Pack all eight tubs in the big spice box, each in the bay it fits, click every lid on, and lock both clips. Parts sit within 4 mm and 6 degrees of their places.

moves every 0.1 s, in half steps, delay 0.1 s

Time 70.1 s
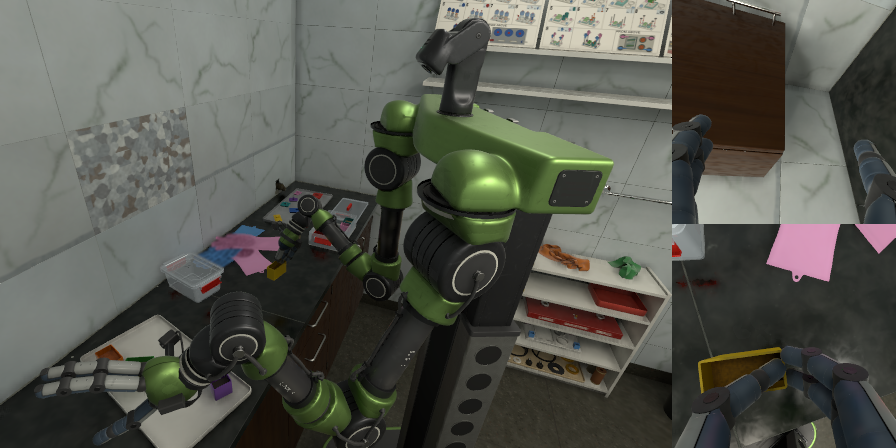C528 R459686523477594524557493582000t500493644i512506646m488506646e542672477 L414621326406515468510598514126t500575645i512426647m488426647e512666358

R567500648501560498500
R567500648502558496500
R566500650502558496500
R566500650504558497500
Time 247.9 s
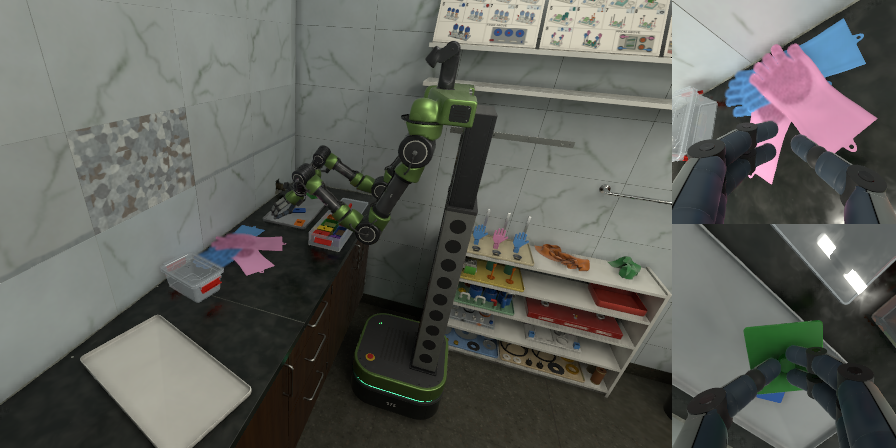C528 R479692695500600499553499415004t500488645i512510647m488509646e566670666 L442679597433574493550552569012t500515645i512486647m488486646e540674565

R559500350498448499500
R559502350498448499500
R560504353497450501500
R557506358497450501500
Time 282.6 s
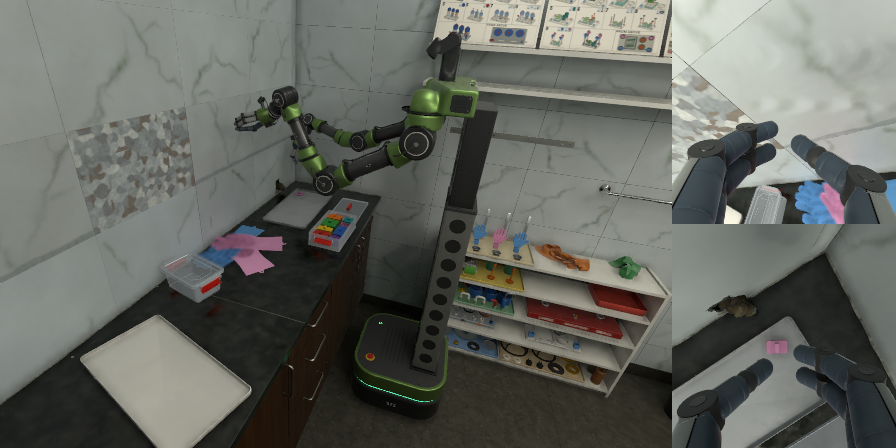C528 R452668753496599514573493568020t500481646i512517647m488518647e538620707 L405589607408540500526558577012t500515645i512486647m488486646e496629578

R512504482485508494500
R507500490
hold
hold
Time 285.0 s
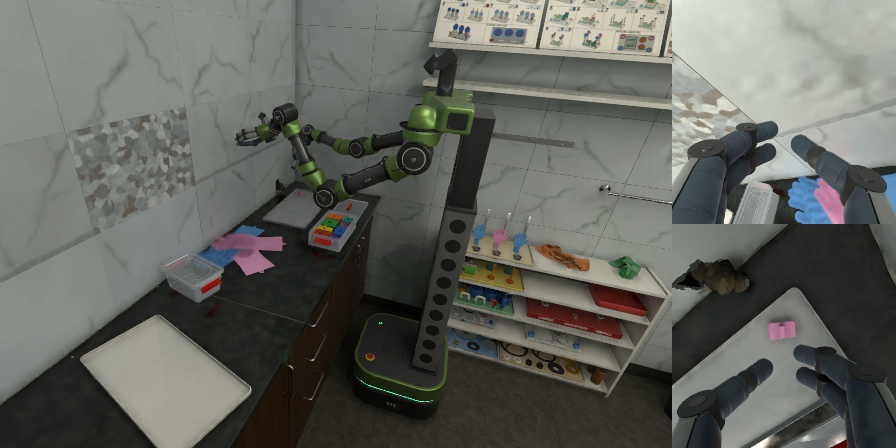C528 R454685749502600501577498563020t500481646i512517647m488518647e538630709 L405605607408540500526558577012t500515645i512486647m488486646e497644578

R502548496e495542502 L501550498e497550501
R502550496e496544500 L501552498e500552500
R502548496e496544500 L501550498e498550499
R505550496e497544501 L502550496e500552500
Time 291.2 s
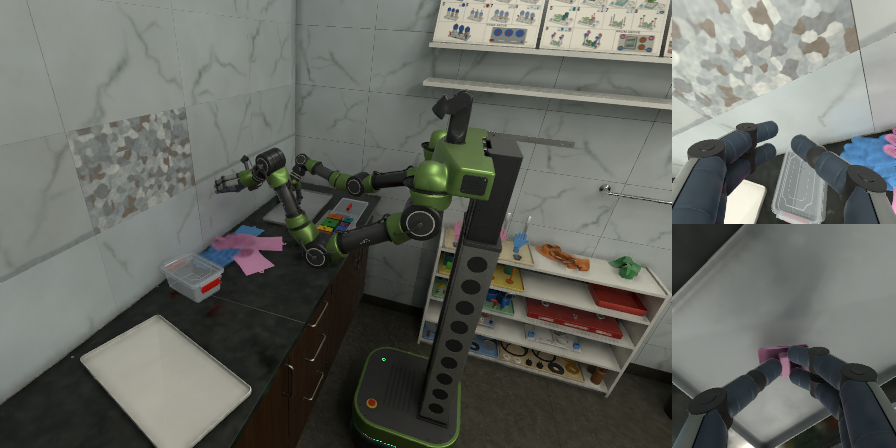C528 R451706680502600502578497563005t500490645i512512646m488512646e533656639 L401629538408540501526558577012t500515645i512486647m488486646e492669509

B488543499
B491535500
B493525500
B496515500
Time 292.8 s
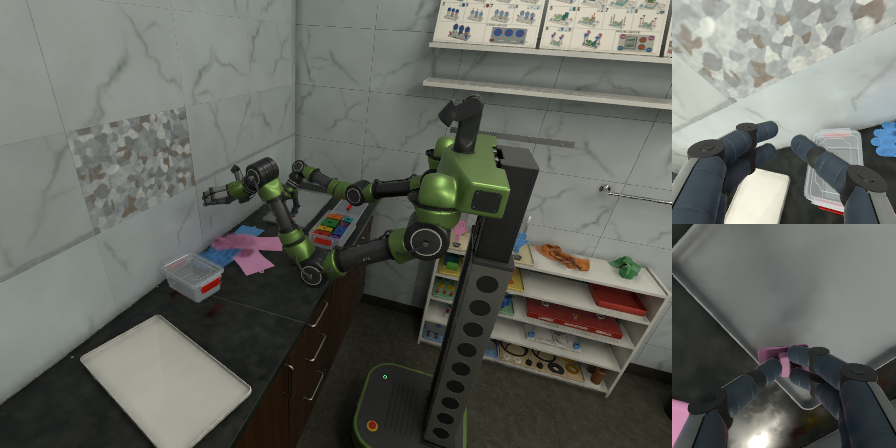C528 R449706657502600501578498563005t500490645i512512646m488512646e532656616 L399629515408540501526558577012t500515645i512486647m488486646e490669486

R505486496
R506474497500502500500
R517458493500506500500
R530448491500512500500
R552444485500520500500
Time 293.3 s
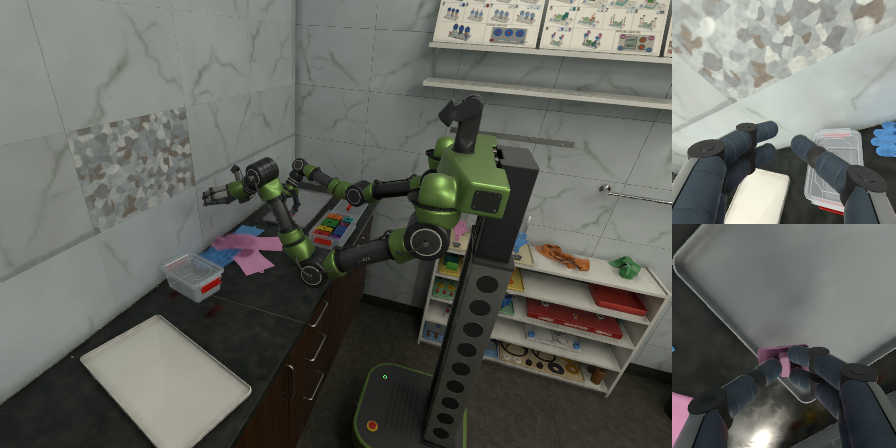C528 R450703657502600501579498562005t500490645i512512646m488512646e533657615 L399629515408540501526558577012t500515645i512486647m488486646e490669486

R573448478500530500500
R599458472500540500500
R617468466500548500500
R635480462498556499500
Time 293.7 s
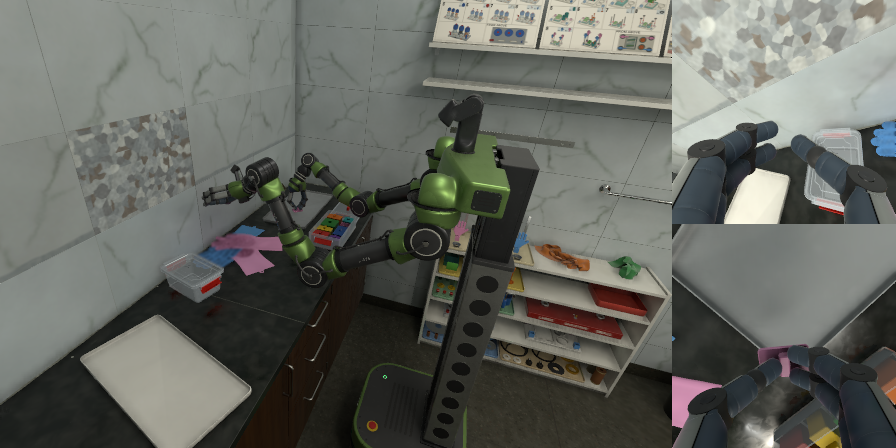C528 R461694654501600502587498549005t500490645i512512646m488512646e540670612 L399629515408540501526558577012t500515645i512486647m488486646e490669486

R643488459499560497500
R650496459499564497500
R651500457499564497500t500509497i500491496
R651502457498564499500
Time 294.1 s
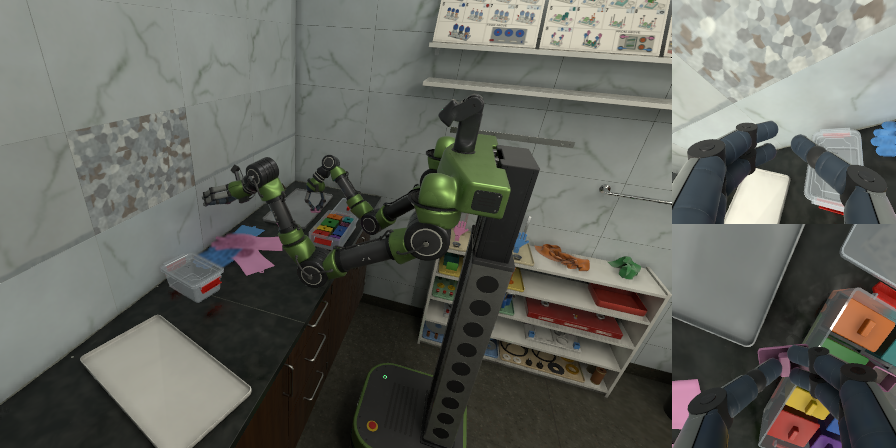C528 R484692648502600501599498516005t500490645i512512646m488512646e553688606 L399629515408540501526558577012t500515645i512486647m488486646e490669486

R646504458498562499500
R629508463499556497500
R608514470499546497500
R578516479499532497500
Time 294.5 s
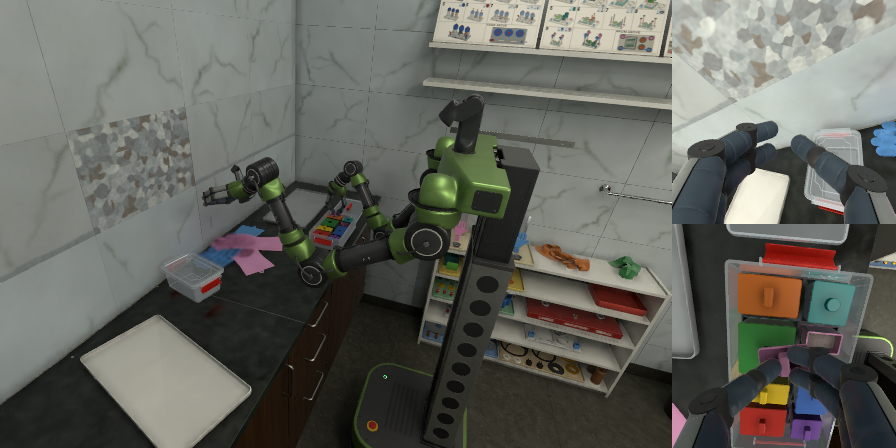C528 R509692641501600500598499480005t500489645i512511646m488511646e568700597 L399629515408540501526558577012t500515645i512486647m488486646e490669486

R549516486499520497500
R524512493
hold
hold
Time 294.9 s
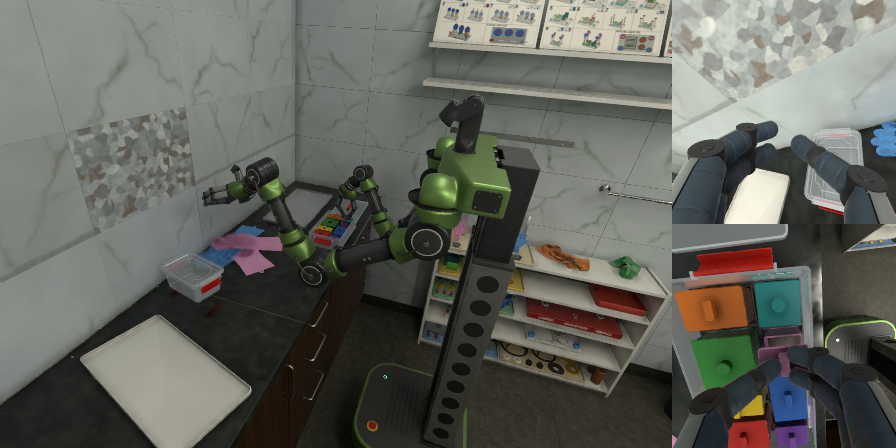C528 R520695638502600499594498465005t500489645i512511646m488511646e575704592 L399629515408540501526558577012t500515645i512486647m488486646e490669486

hold
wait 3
R500498500
hold
hold
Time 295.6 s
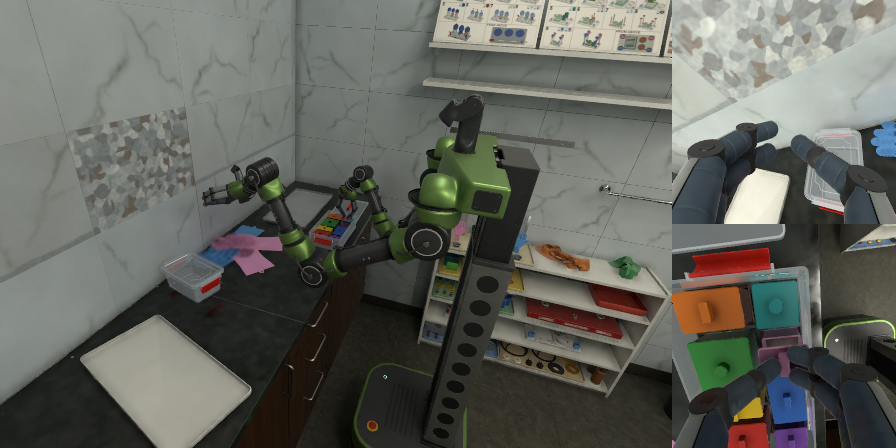C528 R520695638503600499594497465005t500489645i512511646m488511646e575704592 L399629515408540501526558577012t500515645i512486647m488486646e490669486

hold
R501508498
R501518498499498502500
R501532498
R501538498
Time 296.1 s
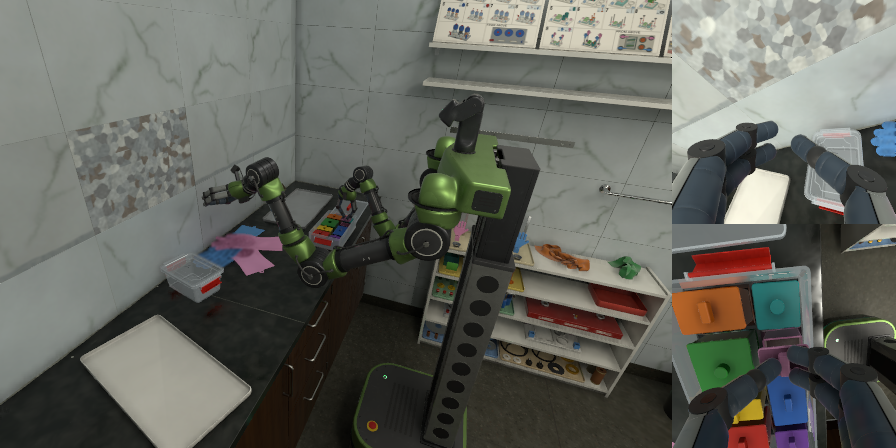C528 R520697638503600499594497465005t500489645i512511646m488511646e575705592 L399629515408540501526558577012t500515645i512486647m488486646e490669486

R501534498
R501524498502500501500
R501518498
R501516498
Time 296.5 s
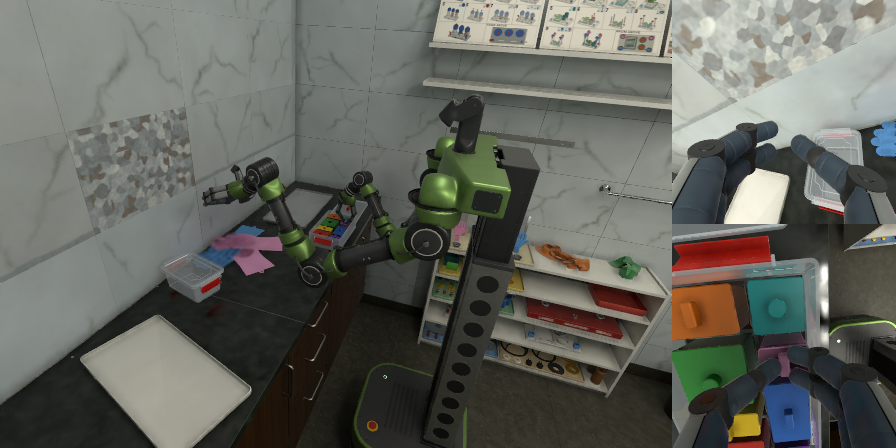C528 R520703638502600499594498466005t500489645i512511646m488511646e578706588 L399629515408540501526558577012t500515645i512486647m488486646e490669486

R503516499
R503518499
hold
hold
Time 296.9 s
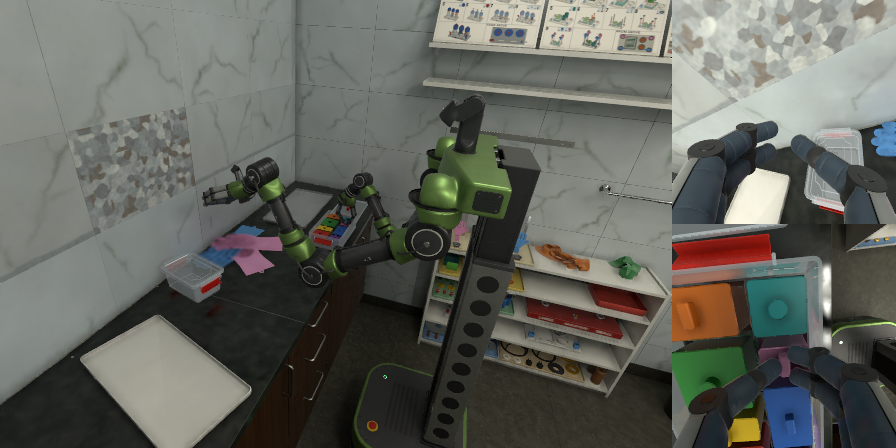C528 R519704638501600500594499466005t500490645i512512646m488512646e579707588 L399629515408540501526558577012t500515645i512486647m488486646e490669486

Rt500510496i500492497
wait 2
R503508499t500505498i500495499m500496499
R500502500t500499500i500499500m500499500
R500500500t500498500i500502500m500502500
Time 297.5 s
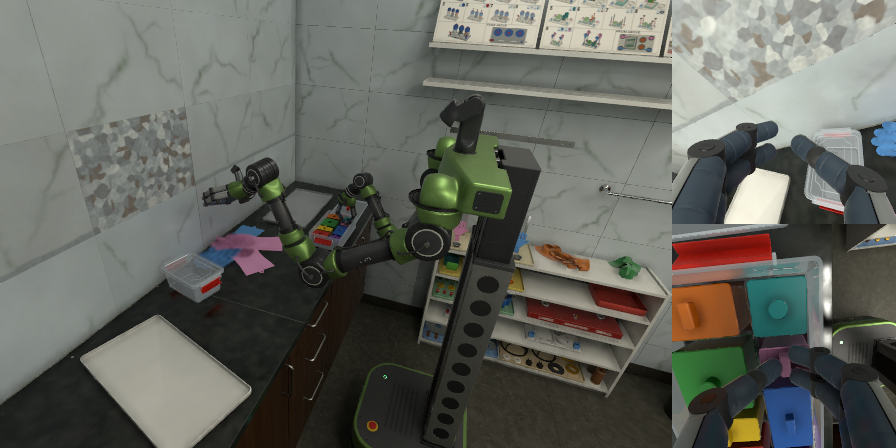C528 R519704638501600500594499466005t500490645i512512646m488512646e579707588 L399629515408540501526558577012t500515645i512486647m488486646e490669486

Rt500497500i500503500m500503500
Rt500496500i500504500m500504500
hold
hold
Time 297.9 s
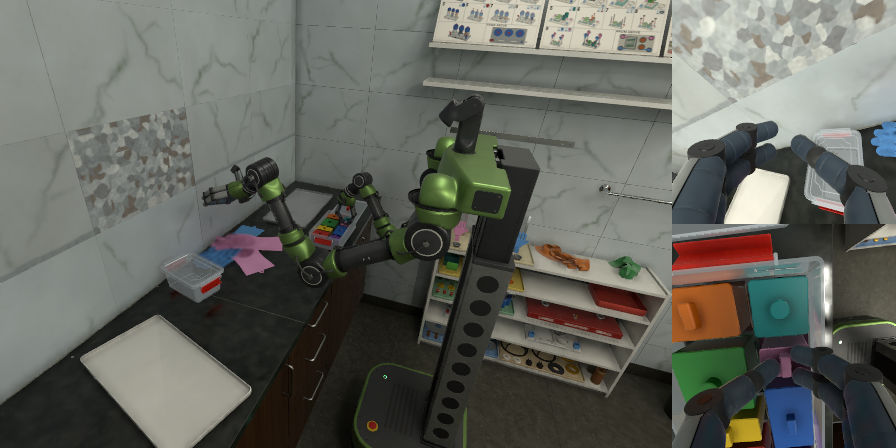C528 R519704639502600499594498466011t500487644i512515646m488515646e579707588 L399629515408540501526558577012t500515645i512486647m488486646e490669486

Rt500497501i500502500m500502500
R503492499
R503482499i500503500m500503500
R503464499i500502500
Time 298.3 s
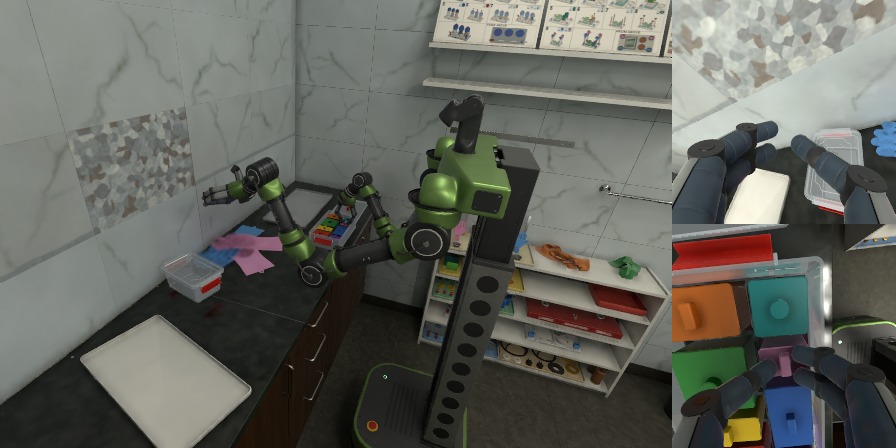C528 R519703639502600499594498466015t500485645i512516646m488516646e579707588 L399629515408540501526558577012t500515645i512486647m488486646e490669486

R501452498t500499500i500499500m500500501
R501460498t500499500
Rt500499500
Ri500500501m500499500
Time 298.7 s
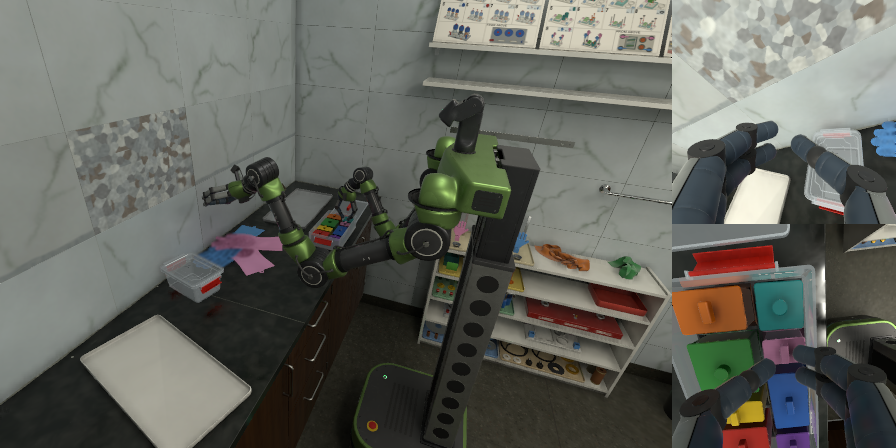C528 R519697639502600500594498466016t500483645i512516646m488517647e576705591 L399629515408540501526558577012t500515645i512486647m488486646e490669486

Rt500499500
hold
R501498498
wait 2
R501496498 L501496498
R503486499e497488501 L501488498e500488500
R503474499e500474500 L503474499e500474500
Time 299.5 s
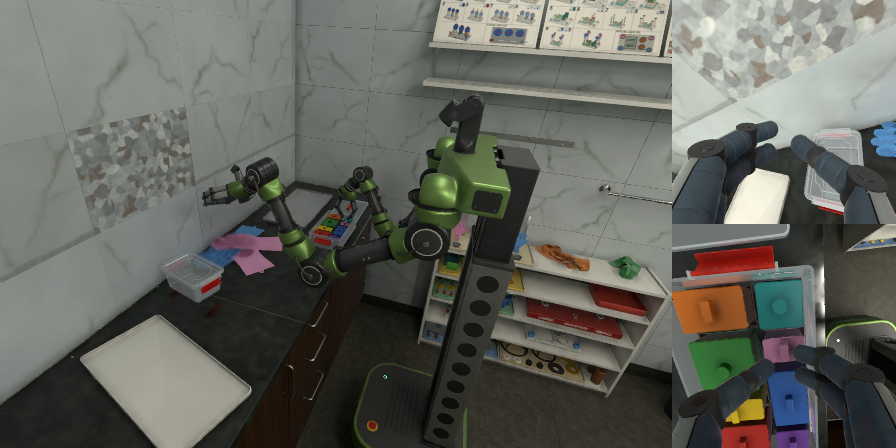C528 R519696639502600499594498466017t500482645i512517647m488517647e575705592 L399629515408540501526558577012t500515645i512486647m488486646e490669486

R503458499e500458500 L504458497e500458500
R501446498e496448503 L504444497e497448501
R501436498e493444505 L504436497e495440502
R501436498e492444507 L501436498e495440502
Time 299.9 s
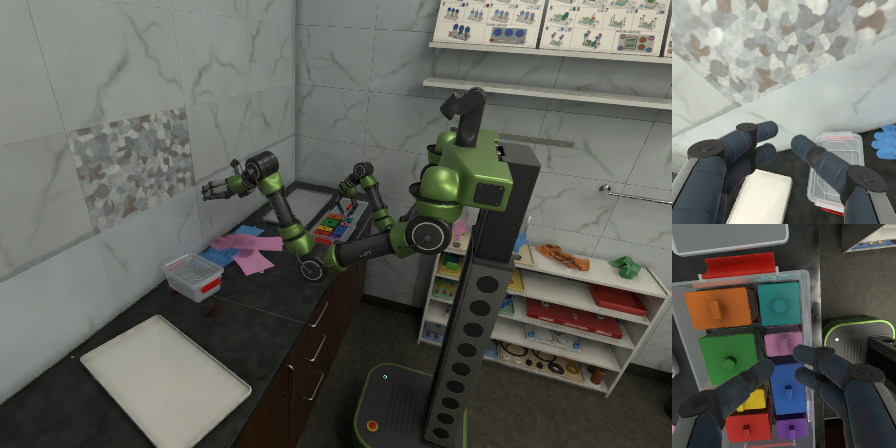C528 R519690639502600499594498466017t500482645i512517647m488517647e575699592 L399622515408540501526558577012t500515645i512486647m488486646e490663486

R501444498e496446503 L501444498e497446501
R503448499e497448501 L501448498e500448500
R503448499e500448500 L504448497e500450500
R504446497e497448501 L504446497e500448500
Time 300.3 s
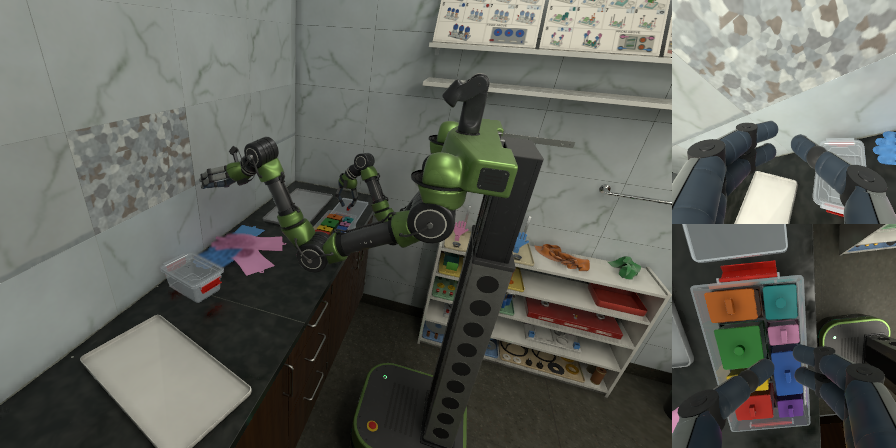C528 R519680639502600499594498466017t500482645i512517647m488517647e574689593 L399612515408540501526558577012t500515645i512486647m488486646e489653486

R502446496e497448501 L504446497e500448500
R501448498e497448501 L501448498e500448500
R501450498e498448499 L501450498e500450500
R501448498e498448499 L501450498e500450500
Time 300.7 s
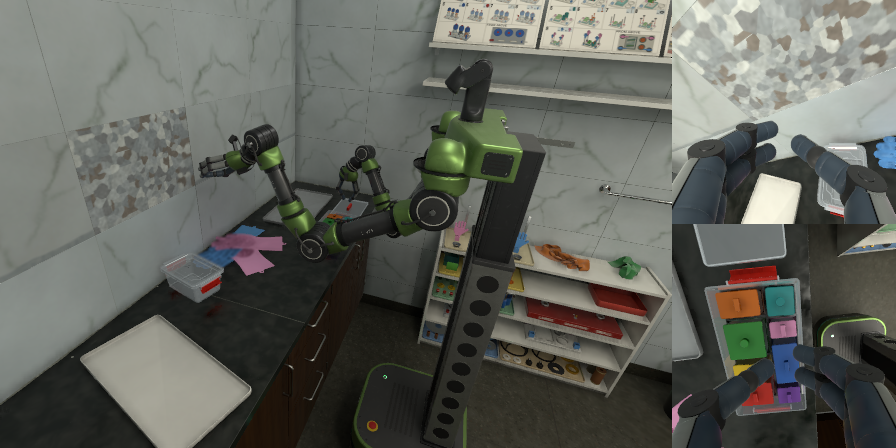C528 R519671639502600499594498466017t500482645i512517647m488517647e574680593 L399603515408540501526558577012t500515645i512486647m488486646e489644486

R503448499e497448501 L504448497e500448500
R503448499e497448501 L504448497e500448500
R503450499e500450500 L504450497e500450500
R501458498e503452495 L501458498e503456499
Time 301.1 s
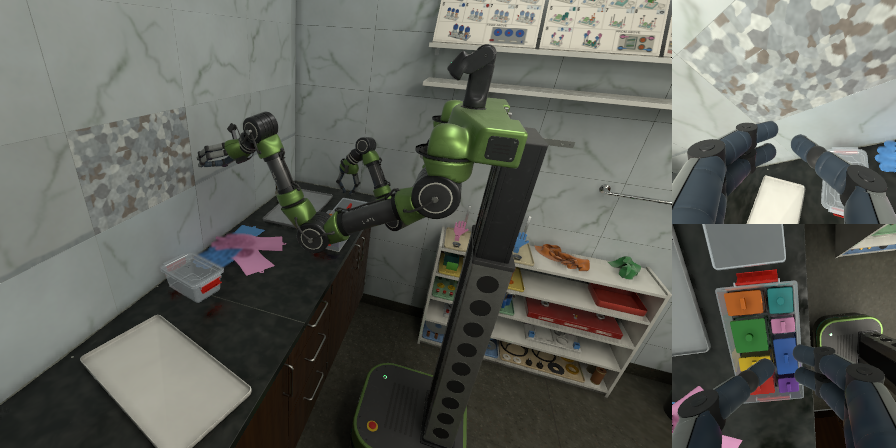C528 R519662639502600499594498466017t500482645i512517647m488517647e574672593 L399595515408540501526558577012t500515645i512486647m488486646e489635486

R502470496e506462494 L501470498e505466498
hold
hold
hold
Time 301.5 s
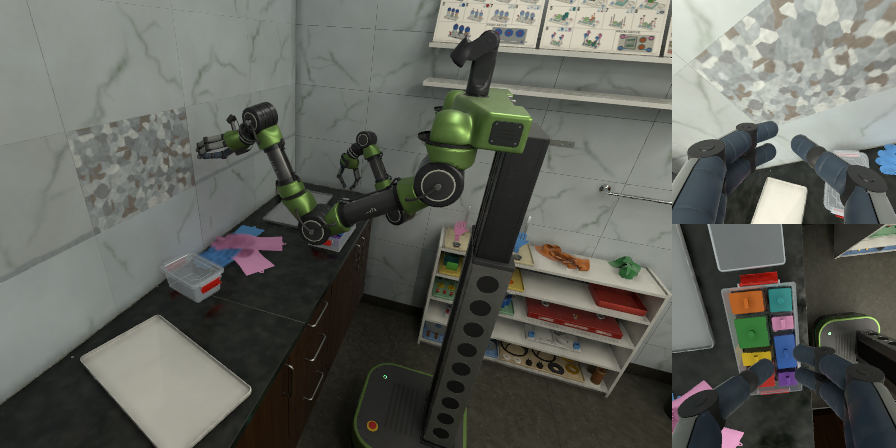C528 R519657639502600499594498466017t500482645i512517647m488517647e575665592 L399589515408540501526558577012t500515645i512486647m488486646e490629486

hold
R502490508
R505486521t500499501i500501500m500501500
R510492549t500499501
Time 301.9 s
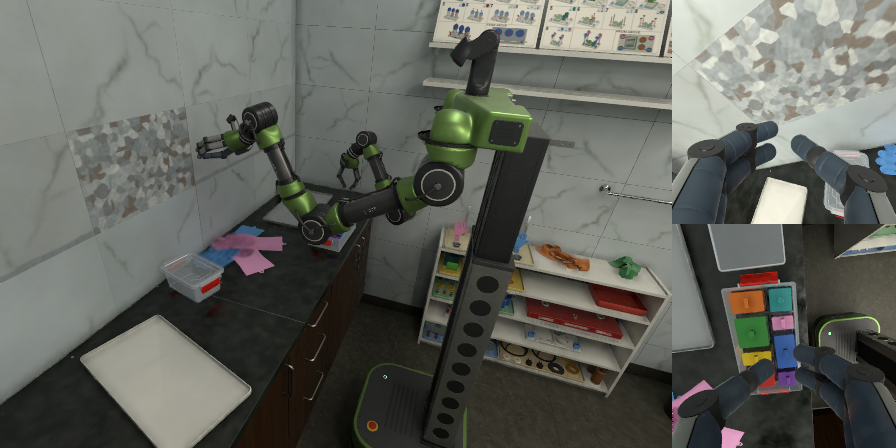C528 R519657639502600499594498466017t500482645i512517647m488517647e575665592 L399589515408540501526558577012t500515645i512486647m488486646e490629486

R513504577499500497500t500498500i500502500m500502500
R516530604
R516554620499498497500t500498500i500502500m500502500
R520576627499498497500t500498500
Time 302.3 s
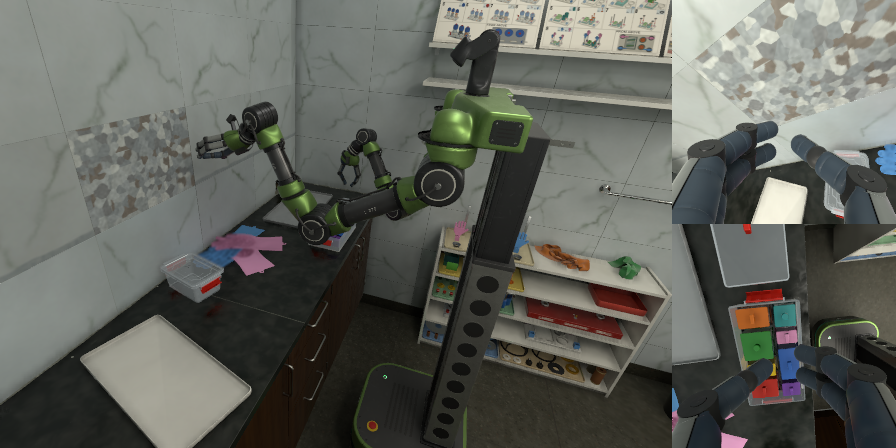C528 R521657651503600499594497466020t500481646i512518647m488518647e574662598 L399589515408540501526558577012t500515645i512486647m488486646e490629486

R520588627499498497500t500498500i500502500m500502500
R519596624
R519600624502500496500t500498500i500502500m500502500
R519598624502500496500
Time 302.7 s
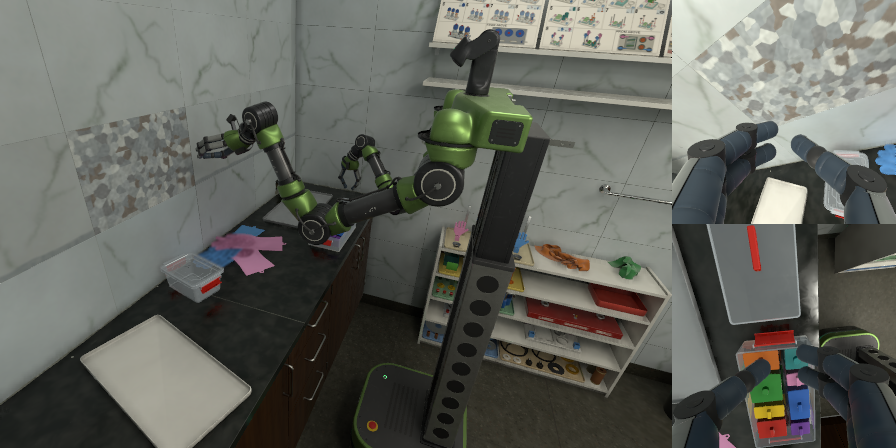C528 R523672673505600497594494467024t500479646i512520647m488520647e576660606 L399589515408540501526558577012t500515645i512486647m488486646e490629486

R518592626t500498500i500502500m500502500 L502498496
R516576620501498498500
R518562610
R514550583
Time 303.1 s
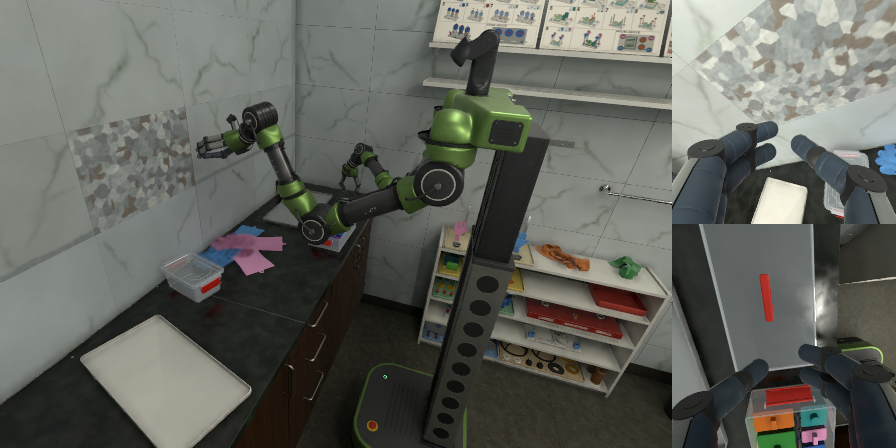C528 R526688695507600496594492467028t500477646i512522647m488522647e576653616 L399589515408540501526558577012t500515645i512486647m488486646e490629486

R510546553503500499500
R504556525
R502566508
R501564498
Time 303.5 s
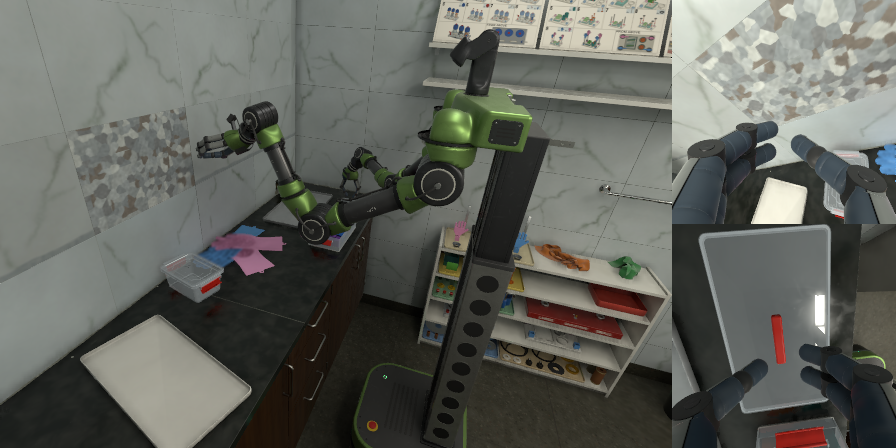C528 R528697707508600496594491467029t500476646i512522647m488522647e575647624 L399589516408540501526558577012t500515645i512486647m488486646e490629486

R501548498
R501526498
hold
hold
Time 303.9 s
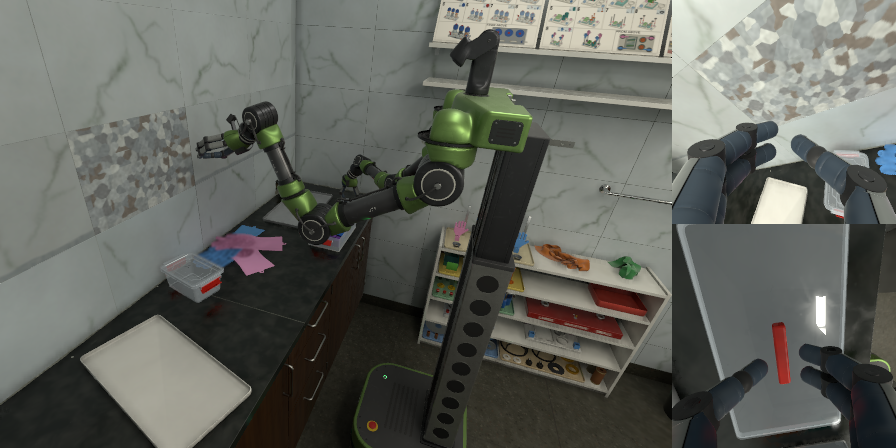C528 R528707707508600497594491467029t500476646i512522647m488522647e575647624 L399589515408540501526558577012t500515645i512486647m488486646e490629486

hold
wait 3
R500496496
hold
hold
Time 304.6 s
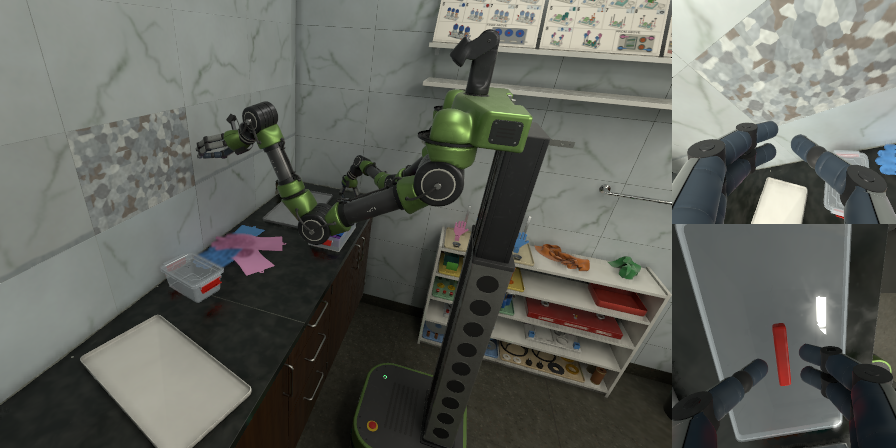C528 R528707707508600497594491467029t500476646i512522647m488522647e576647623 L399589515408540501526558577012t500515645i512486647m488486646e490629486

hold
R502502496
R502510496
R502520496
R500528496
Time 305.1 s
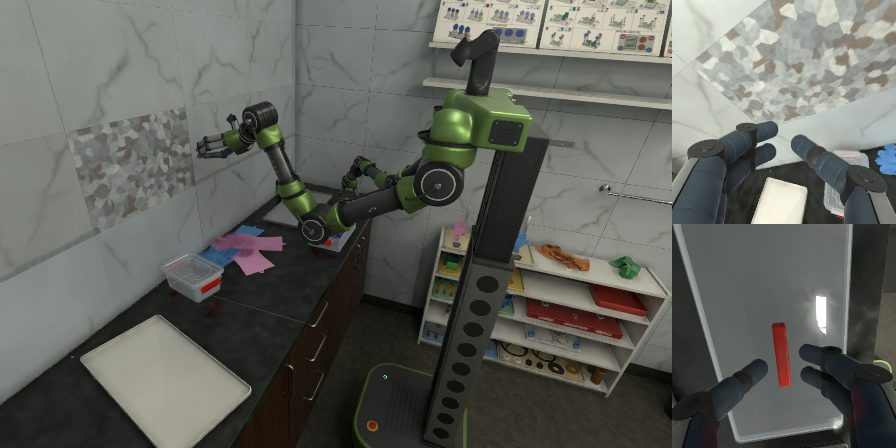C528 R528709707508600497594491467029t500476646i512522647m488522647e576647623 L399589515408540501526558577012t500515645i512486647m488486646e490629486

R499526497
R499522497
R501510498503498499500
R502504496
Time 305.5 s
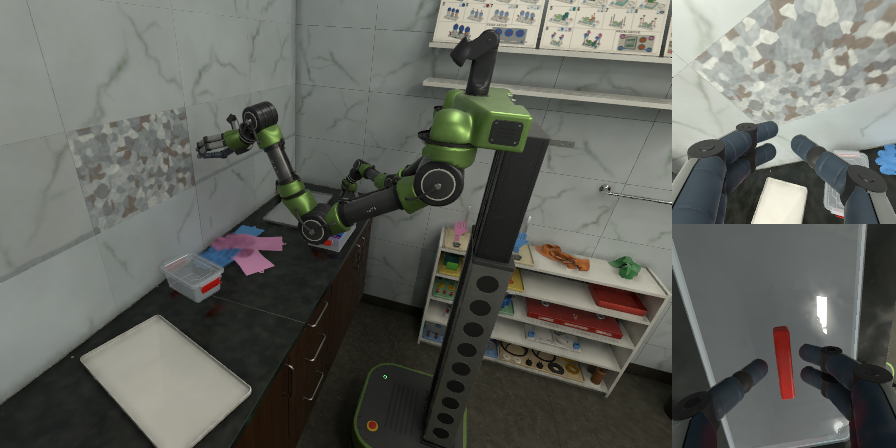C528 R528713707508600497594491467029t500476646i512522647m488522647e575647624 L399589515408540501526558577012t500515645i512486647m488486646e490629486

hold
R502498496500500500500t500505500i500494500m500495500
Rm500494500
Rt500505500i500494500
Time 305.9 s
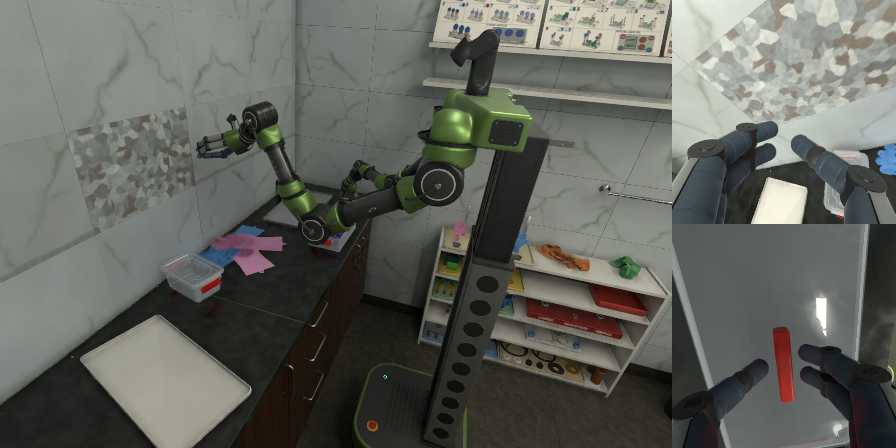C528 R528714706509600498594491468025t500478646i512520647m488521647e575647623 L399589515408540501526558577012t500515645i512486647m488486646e490629486

Rt500506500i500493500m500494500
Rt500506500i500494500m500494500
Rt500506500i500494500m500494500
Rt500506499i500498499m500494499
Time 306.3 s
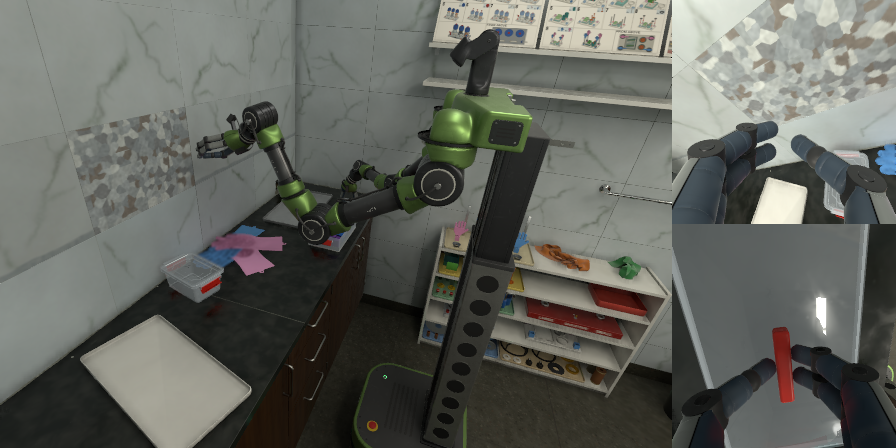C528 R528714706509600498594491468012t500485646i512514648m488514647e575647624 L399589515408540501526558577012t500515645i512486647m488486646e490629486

Rt500506498i500494498m500495498
Rt500517492i500485493m500486494
Rt500526485i500477489m500479489
Rt500529482i500475487m500476487
Rt500528483m500476488
Rt500527484
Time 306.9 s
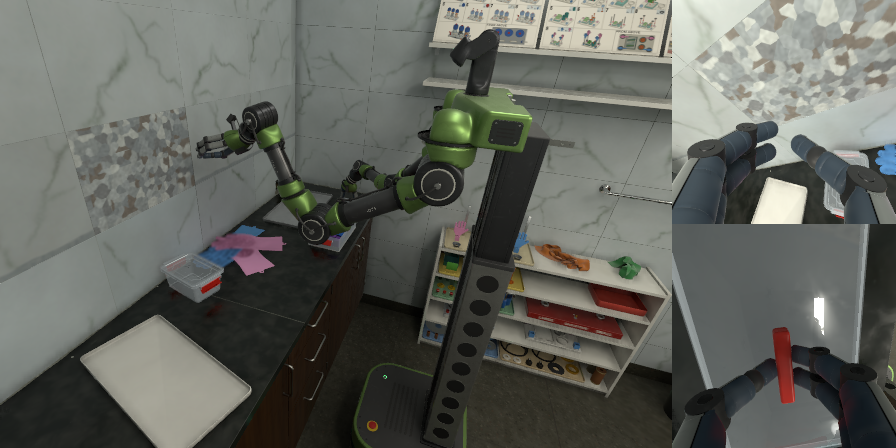C528 R528714706509600498594491468008t500488645i512512647m488512647e575647623 L399589516408540501526558577012t500515645i512486647m488486646e490629486

hold
hold
R501484498
R501466498
R500438496
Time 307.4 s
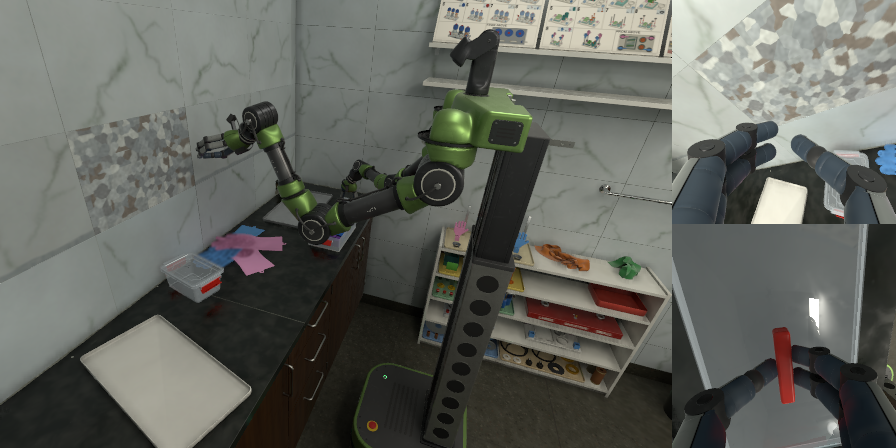C528 R528713707509600498594491468007t500488644i512512647m488512647e575647623 L399589515408540501526558577012t500515645i512486647m488486646e490629486

R500414488
R492404464
R483406431
R470426392
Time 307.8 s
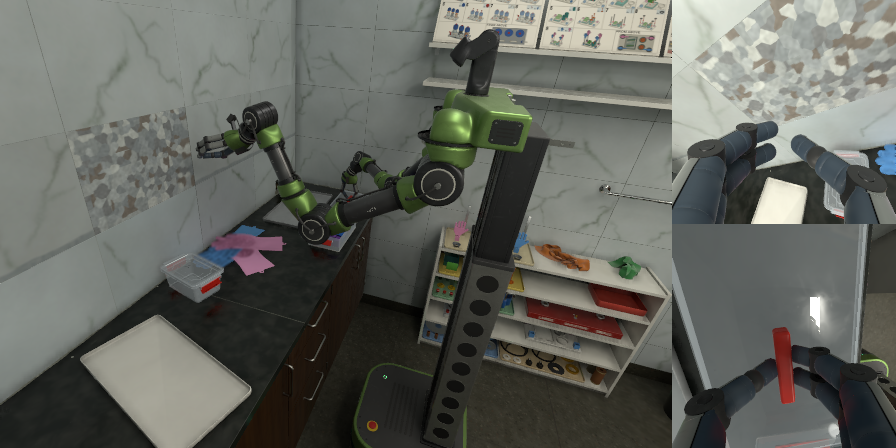C528 R527699704508600498594491468007t500488644i512512647m488512647e576649622 L399589516408540501526558577012t500515645i512486647m488486646e490629486

R461448363498502499500
R455470344
R453484335498502499500
R451492335498502499500
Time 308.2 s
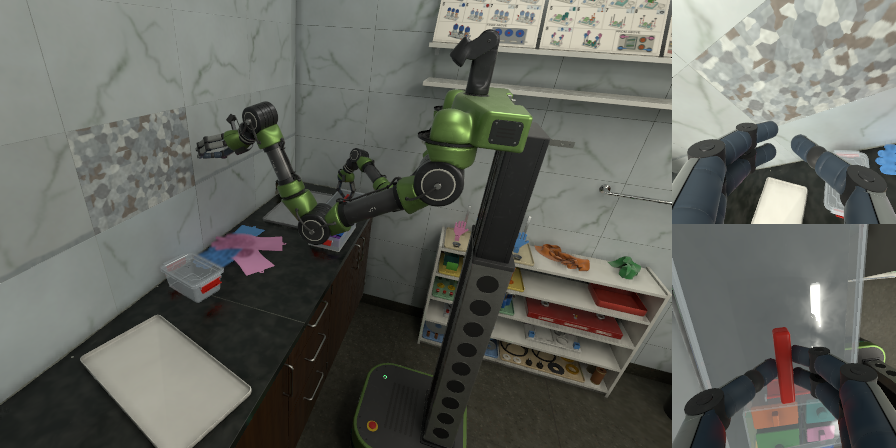C528 R520691681509600498594491467007t500488644i512512647m488512647e576658608 L399589515408540501526558577012t500515645i512486647m488486646e490629486

R452498333
R451500335498502499500
R454504338
R458508354498502499500
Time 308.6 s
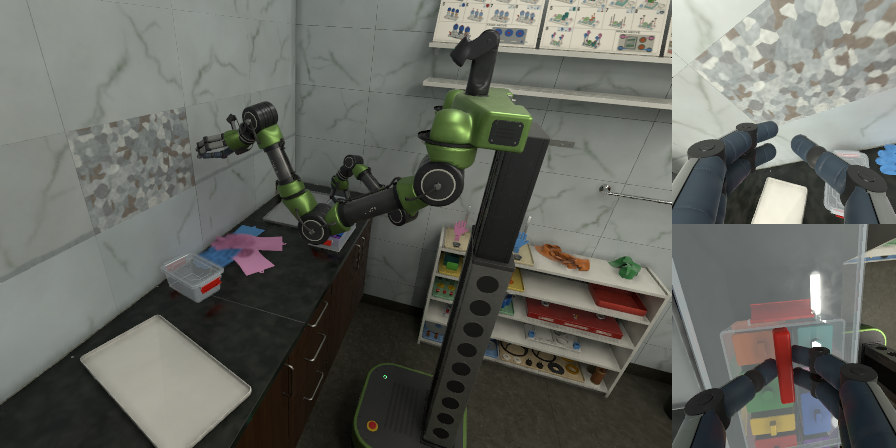C528 R512690653509600498594491466007t500488644i512512647m488512647e578666591 L399589515408540501526558577012t500515645i512486647m488486646e490629486

R465512376
R475516411
R485516444
R495512472500500500500
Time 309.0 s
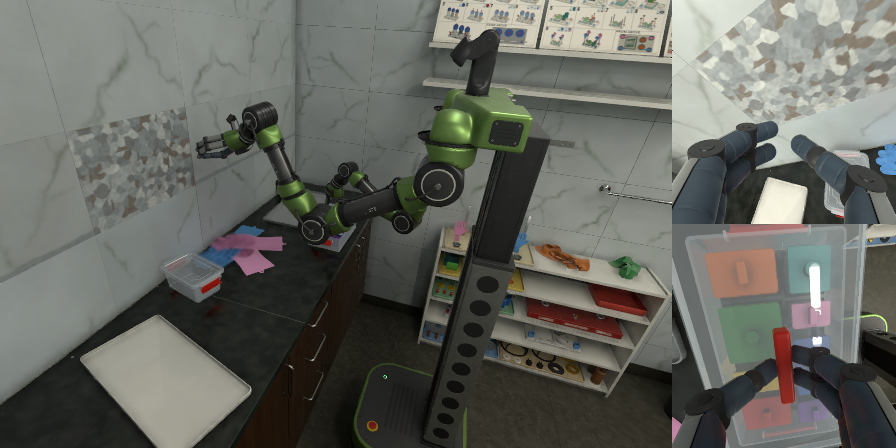C528 R506693633510600498593490466007t500488644i512512647m488512647e581669581 L399589515408540501526558577012t500515645i512486647m488486646e490629486

hold
hold
hold
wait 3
R502500501
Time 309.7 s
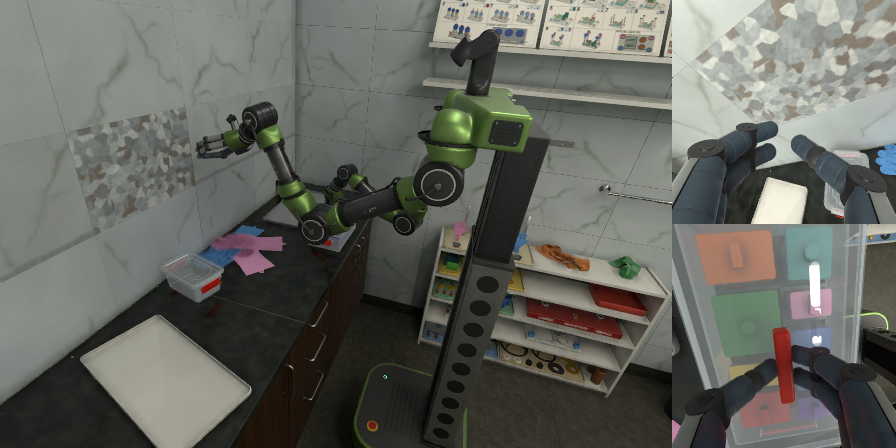C528 R505694630510600497593490466007t500488644i512512647m488512647e582670579 L399589515408540501526558577012t500515645i512486647m488486646e490629486

hold
hold
hold
R501508498499500497500
R500516500497500496500
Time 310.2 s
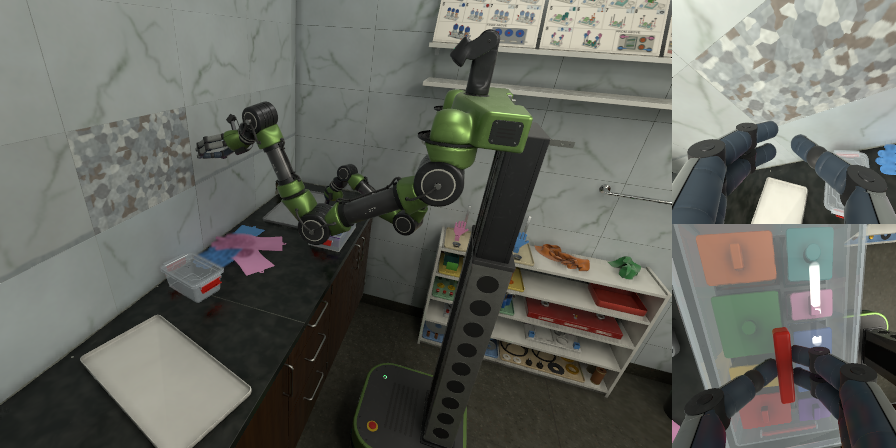C528 R505694631510600497593490466007t500488644i512512647m488512647e582670579 L399589515408540501526558577012t500515645i512486647m488486646e490629486

R500522500
R502520501
R503520499
R504518497
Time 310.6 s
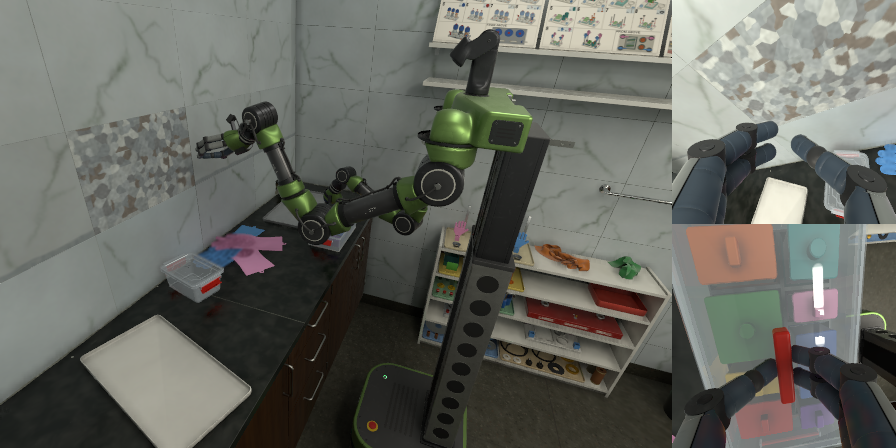C528 R505698631511599496593488466007t500488644i512512647m488512647e581670579 L399589515408540501526558577012t500515645i512486647m488486646e490629486

R504516497t500526485i500475487m500475487
R504518497
R504520497
hold
